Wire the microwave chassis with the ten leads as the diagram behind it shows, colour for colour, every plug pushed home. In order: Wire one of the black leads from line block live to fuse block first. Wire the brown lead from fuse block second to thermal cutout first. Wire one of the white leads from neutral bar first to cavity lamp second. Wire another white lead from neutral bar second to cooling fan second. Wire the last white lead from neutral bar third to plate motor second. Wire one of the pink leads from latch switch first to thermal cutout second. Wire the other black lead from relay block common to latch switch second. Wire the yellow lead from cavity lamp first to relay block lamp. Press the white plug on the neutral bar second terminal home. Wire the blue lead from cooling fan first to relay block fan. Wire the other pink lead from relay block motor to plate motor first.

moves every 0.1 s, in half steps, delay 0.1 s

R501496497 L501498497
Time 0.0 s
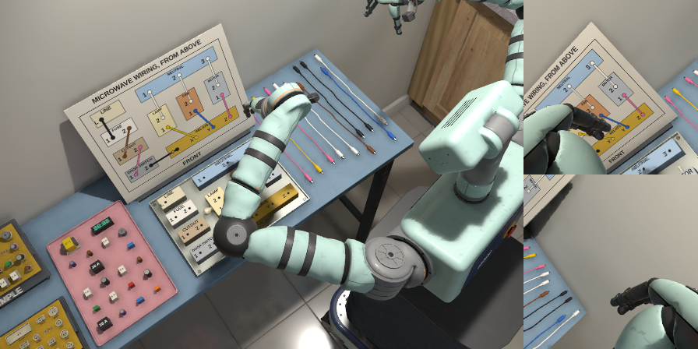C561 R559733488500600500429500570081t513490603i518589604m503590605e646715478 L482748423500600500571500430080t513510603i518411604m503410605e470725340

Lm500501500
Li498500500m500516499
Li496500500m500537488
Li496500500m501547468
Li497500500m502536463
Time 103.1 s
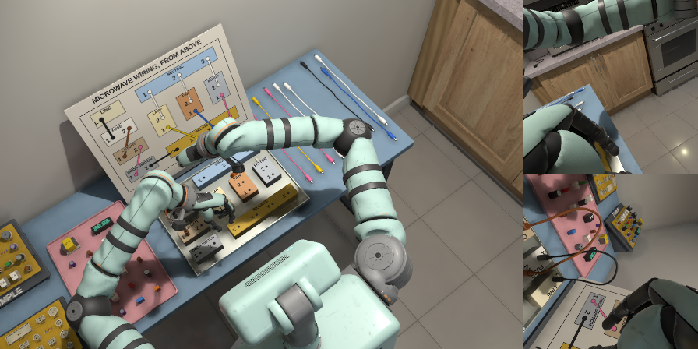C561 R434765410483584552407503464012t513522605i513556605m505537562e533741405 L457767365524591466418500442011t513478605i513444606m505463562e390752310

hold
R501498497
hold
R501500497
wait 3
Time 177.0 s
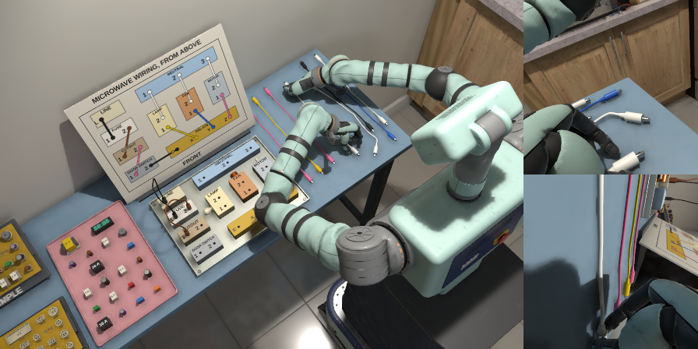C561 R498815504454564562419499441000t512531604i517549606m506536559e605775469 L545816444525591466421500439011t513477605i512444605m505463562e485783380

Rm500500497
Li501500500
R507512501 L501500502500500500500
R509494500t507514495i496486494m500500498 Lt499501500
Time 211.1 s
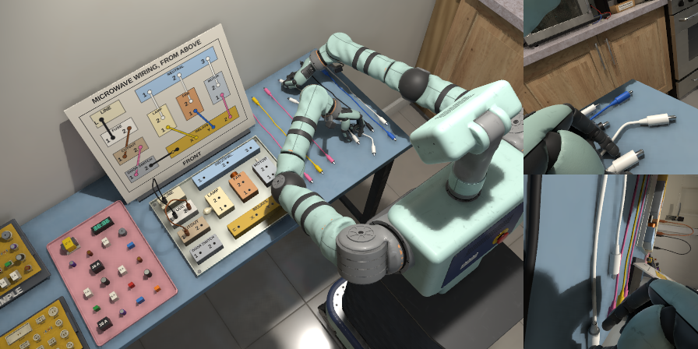C561 R496814509434564539449500414011t513523604i513556606m505537562e584766461 L547816454520590462411500454011t513478605i513444605m505463563e496779392

Re485488494
Lt499500500
hold
R504492495e505504504 L501498497
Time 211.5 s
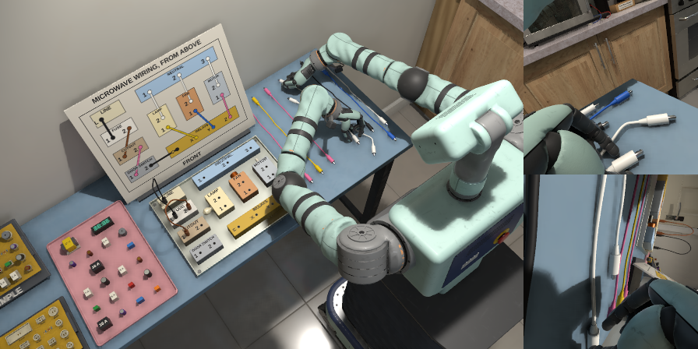C561 R496814508434564539449500414011t513523604i513556606m505537562e583764460 L547816454520591462411500454011t513478604i513444605m505463563e497779392

R509476495e544532526 L500480500
R516458488e574542538 L498458501
R527444478498508497500e582530539 L498444497500498500500
R529434470495514496500e575508536 L496438489
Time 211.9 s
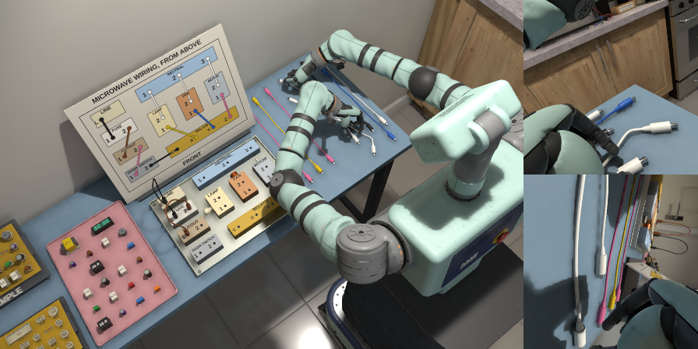C561 R498808507435565540447500415011t513523604i513556605m505537562e592770465 L546810454520591462412500453011t512478604i513444605m505463563e495778392

R528430464493518495500 L494434481500496500500
R528432461492522493500 L493434479500494500500
R530428460491526492500 L492434474499494498500
R532426459490530490500 L493434472499494498500
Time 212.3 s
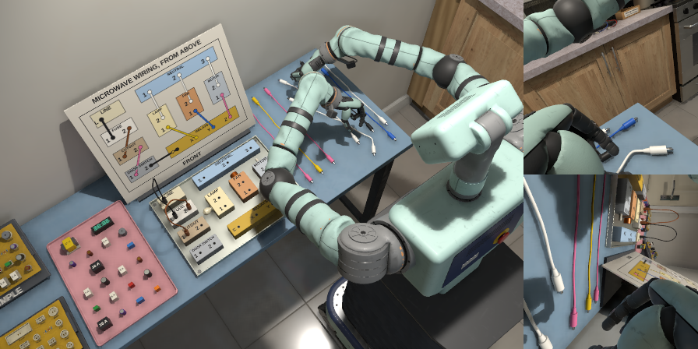C561 R505794500446570547435499424011t513523604i513556606m505537562e609768473 L545796451521591464413500450011t512478604i513444605m505463563e489772391

R533424456490532490500 L494432469499494498500e475476489
R533422456490532490500 L494432469500494500500
R533422456489532488500 L494432469500494500500
R533422456489532488500 L492432470499494498500
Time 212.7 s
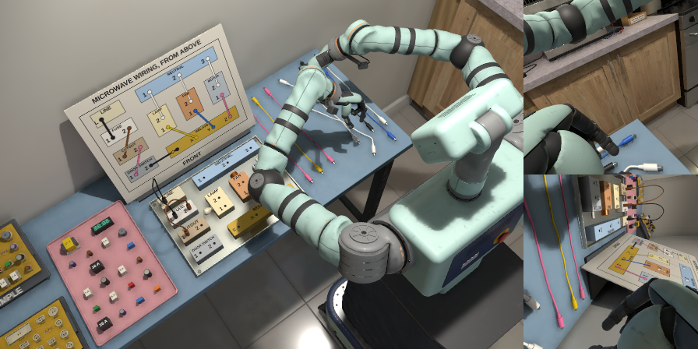C561 R512778491463577552418500442011t513523604i513556606m505537562e618755478 L543782444522591465416500446011t512478604i513444605m505463563e482766387

R534420458489532488500 L492432470499494498500
R530424460490532490500 L492436470
R519450473493522492500 L495458480498498501500
R508478491
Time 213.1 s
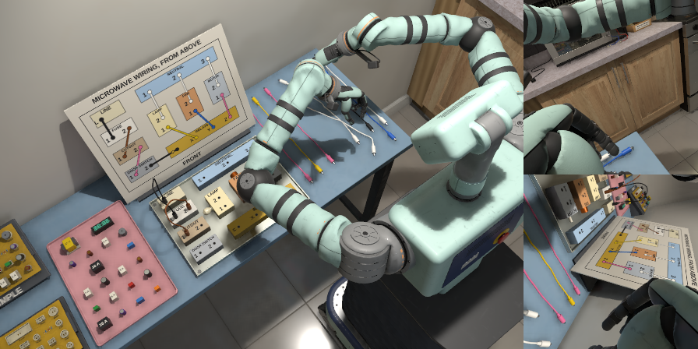C561 R520763483482583552407503463011t513523604i513556606m505537562e619741480 L542768438524591466418500443011t512478604i513444605m505463563e477757384

L502496499
L502498499499500498500
L502498499
hold
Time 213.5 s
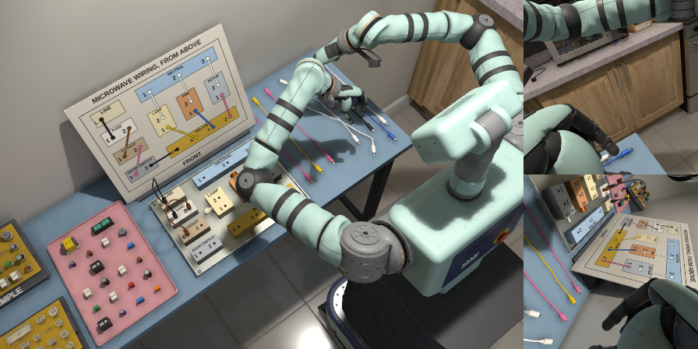C561 R520763483484584552407504464011t513523604i513556606m505537562e619738479 L542767438525591465418500442011t512478604i513444605m505463563e476756384

R500496496
hold
hold
hold
R501496497 B500498500
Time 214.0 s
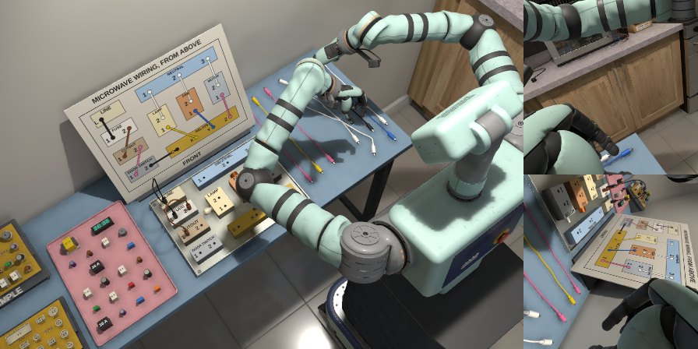C561 R520762482484584552407504464011t513523604i513556606m505537562e619738479 L542767438525591465418500442011t512478604i513444605m505463563e476756384

B501492501
B502487502
B501490501
hold
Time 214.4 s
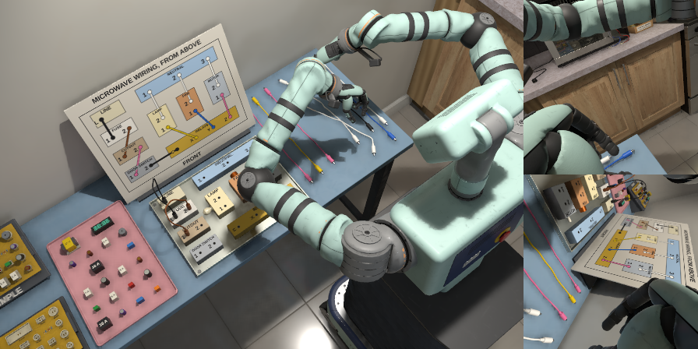C561 R521762483484584552407504464011t513523604i513556606m505537562e621738482 L543767440525591466419500442011t512478604i513444605m505463563e478756386

hold
hold
hold
hold
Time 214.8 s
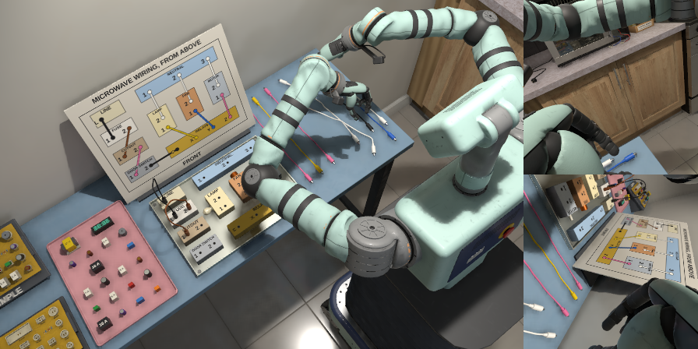C561 R522762484483584552407504464011t513523604i513556606m505537562e621738482 L544767441525591465419500442011t512478604i513444605m505463563e479756386

hold
R488530516503488505500 L506526510500502500500
R470562528508474509500 L504554519500506500500
R464574534510470510500 L500562521500506500500
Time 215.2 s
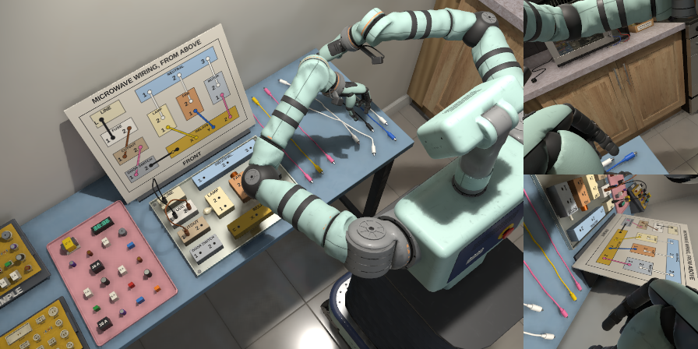C561 R521765486480583552408503460011t513523604i513556606m505537562e621741482 L545770442525590465418500442011t512478604i513444605m505463563e480758387

R465574536510470510500 L503562521501506502500
R466574533509468511500 L505562520501506502500
R468572532510468513500 L504560519500506500500
R466572533511470512500 L505560520503504501500
